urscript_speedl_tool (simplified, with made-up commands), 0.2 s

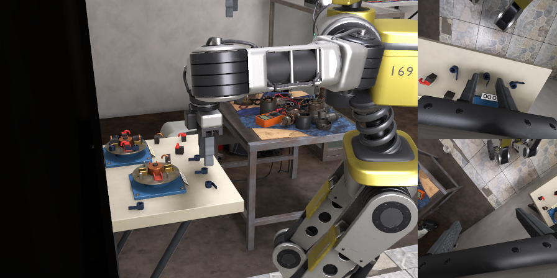R 66 204 1441, 0 100 0, -17 0 -99, 110. L -13 469 988, 0 100 0, 27 0 -96, 35. Base. Camera 511, -1 40 92, 100 1 0

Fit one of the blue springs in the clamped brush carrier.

right: speedl(in_tool([0.000, 0.000, 0.000, 0.00, 0.00, 0.00]), a=5)
right: rq_move(0)
left: speedl(in_tool([0.000, 0.000, 0.006, 0.01, 0.00, 0.00]), a=5)
left: rq_move(174)
set_base([0.000, 0.000, 0.00])
